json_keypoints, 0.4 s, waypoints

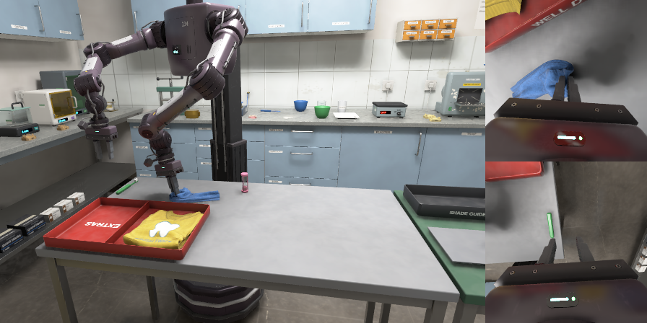R 469 -132 152, 0 0 -100, 51 -86 0, 40. L 339 141 25, -3 26 -97, 11 -96 -26, 6. Base. Camera 975 1063 509, -71 -63 -32, -66 75 -2
{"right": {"points": [468.8, -132.2, 272.4, 453.2, -106.3, 152.4, 483.9, -157.9, 152.4]}, "left": {"points": [343.1, 109.9, 140.4, 340.8, 128.9, 21.2, 338.1, 153.5, 28.0]}, "base": [0.0, 0.0, 0.000]}

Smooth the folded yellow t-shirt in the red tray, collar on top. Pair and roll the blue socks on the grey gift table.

{"right": {"points": [468.8, -132.0, 272.2, 453.3, -106.0, 152.3, 484.0, -157.6, 152.2]}, "left": {"points": [330.0, 90.5, 143.3, 331.2, 101.7, 23.1, 332.8, 128.4, 28.7]}, "base": [0.4, 0.3, 0.001]}
